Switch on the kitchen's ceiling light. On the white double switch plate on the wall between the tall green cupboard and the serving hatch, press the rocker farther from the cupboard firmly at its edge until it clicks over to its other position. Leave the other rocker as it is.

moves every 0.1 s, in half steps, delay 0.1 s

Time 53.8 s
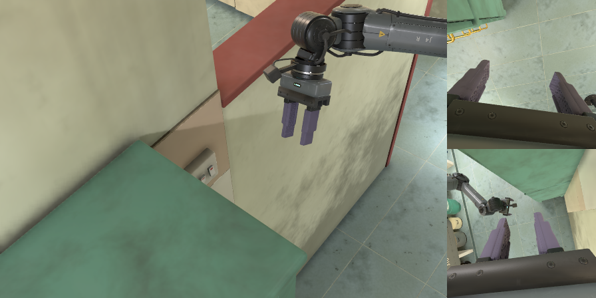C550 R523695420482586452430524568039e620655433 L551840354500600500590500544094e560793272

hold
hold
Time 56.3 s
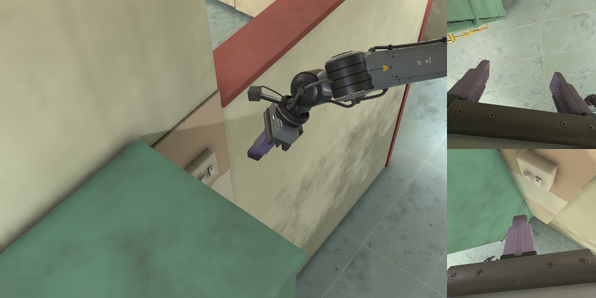C550 R500715427441580494500508600000e617663440 L550840354500600500590500544094e560793272

R473524510511530514500
R476518507511526514500
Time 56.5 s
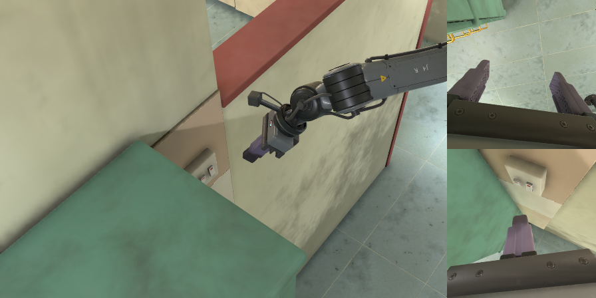C550 R496719428437577505513504599000e615664439 L551840354500600500590500544094e560793272

R480514505507520512500
R486510504505514509500
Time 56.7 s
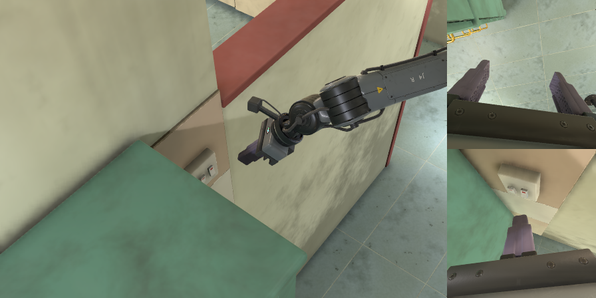C550 R494721429434573514522501597000e612665437 L551840354500600500590500544094e560793272

hold
hold
